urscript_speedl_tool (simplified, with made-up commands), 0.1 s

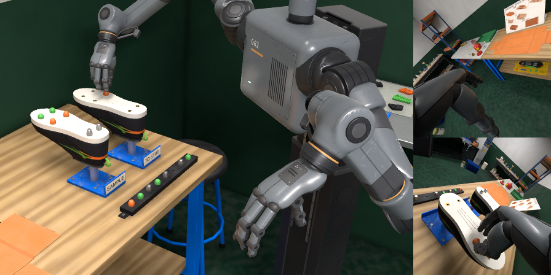R -290 762 1678, 0 100 0, -23 0 -97, 26, tips 16 26 124, 25 68 124, 6 68 124, -13 40 64. L 141 595 751, 0 100 0, 89 0 45, 96, tips 17 13 122, 29 -106 123, 6 -107 125, -18 -107 121. Base. Camera 978, 2 49 87, 100 -5 0

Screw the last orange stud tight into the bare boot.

right: speedl(in_tool([0.047, 0.094, -0.038, 0.00, 0.00, -0.81]), a=5)
right: rq_move(193)
right: set_thumb([0.000, 0.000, 0.000])
right: set_index([0.000, 0.000, 0.000])
right: set_middle([0.000, 0.000, 0.000])
right: set_ring([0.000, 0.000, 0.000])
left: speedl(in_tool([0.000, 0.000, 0.000, 0.00, 0.00, 0.00]), a=5)
left: rq_move(0)
left: set_thumb([0.000, 0.000, 0.000])
left: set_index([0.000, 0.000, 0.000])
left: set_middle([0.000, 0.000, 0.000])
left: set_ring([0.000, 0.000, 0.000])
set_base([0.000, 0.000, 0.00])
